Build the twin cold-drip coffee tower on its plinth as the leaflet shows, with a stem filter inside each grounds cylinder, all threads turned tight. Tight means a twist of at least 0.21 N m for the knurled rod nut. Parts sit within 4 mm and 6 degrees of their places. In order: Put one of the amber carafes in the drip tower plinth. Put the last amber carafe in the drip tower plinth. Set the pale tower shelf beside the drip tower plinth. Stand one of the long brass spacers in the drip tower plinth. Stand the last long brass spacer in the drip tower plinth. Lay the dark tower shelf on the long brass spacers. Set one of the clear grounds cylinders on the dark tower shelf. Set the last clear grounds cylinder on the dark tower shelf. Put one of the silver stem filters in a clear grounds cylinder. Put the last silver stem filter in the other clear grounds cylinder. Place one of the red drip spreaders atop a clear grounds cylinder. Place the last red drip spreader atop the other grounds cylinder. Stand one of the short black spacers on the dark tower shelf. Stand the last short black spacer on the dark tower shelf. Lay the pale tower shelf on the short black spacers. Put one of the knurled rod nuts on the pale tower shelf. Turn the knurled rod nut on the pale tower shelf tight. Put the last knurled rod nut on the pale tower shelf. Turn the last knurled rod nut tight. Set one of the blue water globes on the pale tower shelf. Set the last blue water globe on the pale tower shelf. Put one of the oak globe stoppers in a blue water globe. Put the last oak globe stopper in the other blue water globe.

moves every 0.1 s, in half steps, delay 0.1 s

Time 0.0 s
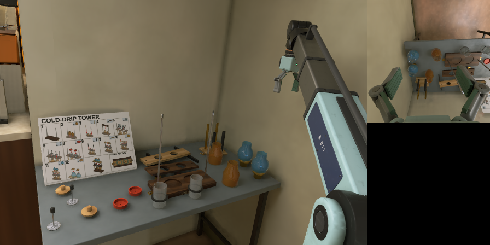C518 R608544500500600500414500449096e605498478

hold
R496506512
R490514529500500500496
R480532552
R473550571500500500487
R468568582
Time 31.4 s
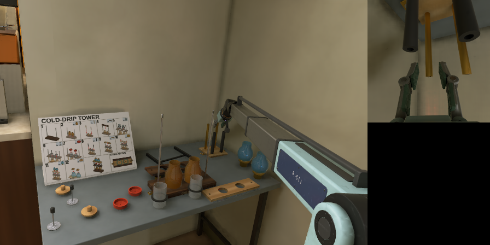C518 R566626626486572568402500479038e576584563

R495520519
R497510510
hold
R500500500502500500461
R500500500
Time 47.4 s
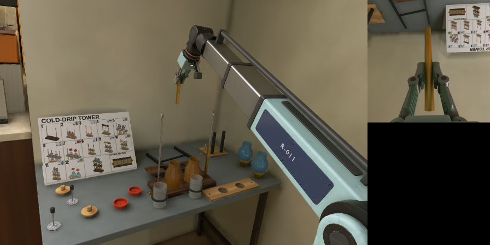C518 R501544524470581551414501449014e527508473

R446498389
R453522404
R464540428
R475544452
R486532474
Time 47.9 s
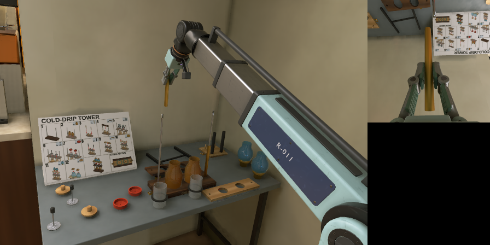C518 R490545501470581551414501449014e518510451

hold
R499506496
hold
hold
hold
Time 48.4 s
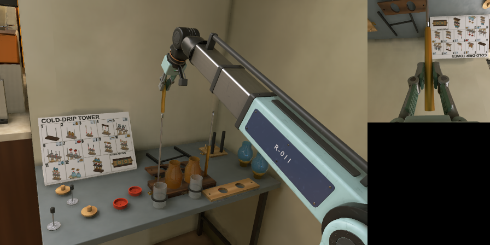C518 R489549499470581551414500449014e518512450

R500500500
R500506500
R500510500
R500512500
R500512500
R500512500
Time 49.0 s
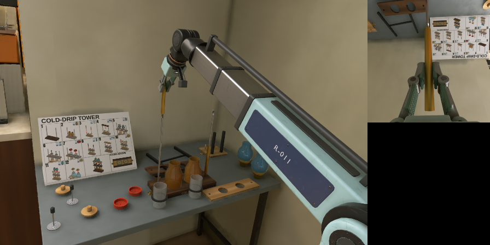C518 R489550499470581551414500449014e518514450

R500510500
hold
hold
hold
R500514500
R500530500
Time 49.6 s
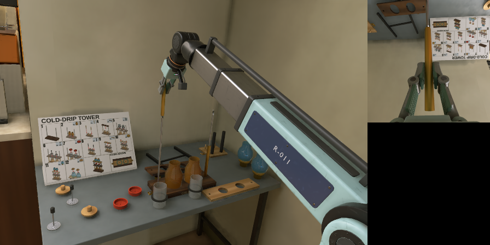C518 R489552499470581551414500449014e518515450

R500556500
R500574500
R502596498
R502610498
R502620498
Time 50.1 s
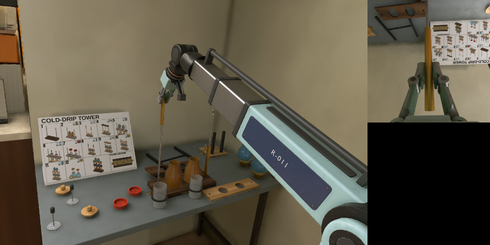C518 R488564499470581551414500449014e518525449

R500624498
R500624498
R500624498
R500624498
R500626498
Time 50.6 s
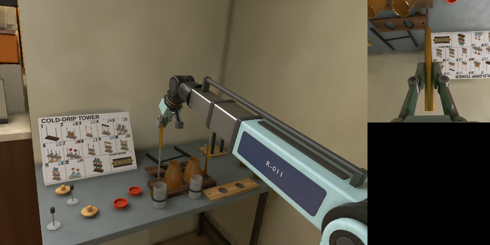C518 R489592499470581551414500449014e518552449

R500626498
R500624498
R500622498
R500620498
R500606498
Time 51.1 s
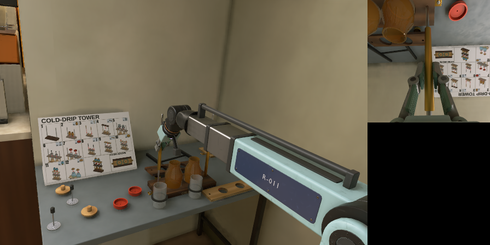C518 R489616499470581551414500449014e518570448

R502588498
R502566498
R500548498
R500528500
hold
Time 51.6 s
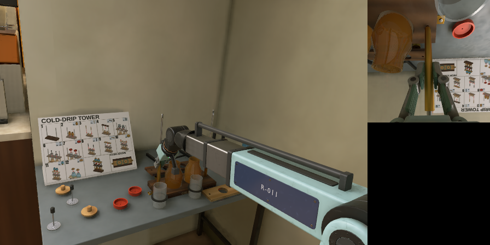C518 R489635499470581551414500449014e518586449

hold
hold
R500500500498498500512
hold
hold
R500500498500500500500
